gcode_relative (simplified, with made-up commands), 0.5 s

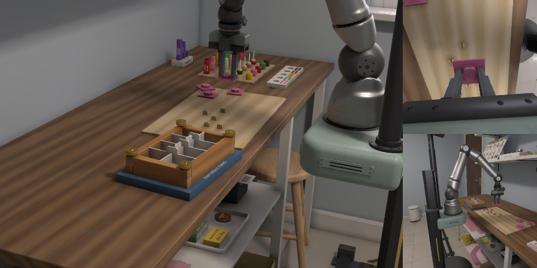R 435 -90 146, 0 -1 -100, -100 0 0, 27. Base. Camera -174 1616 639, 35 -87 -36, -92 -39 4

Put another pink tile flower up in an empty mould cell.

G91 G1 X-26.2 Y133.7 Z0.1 A0.2 B0.2 C-1.3 S0.0
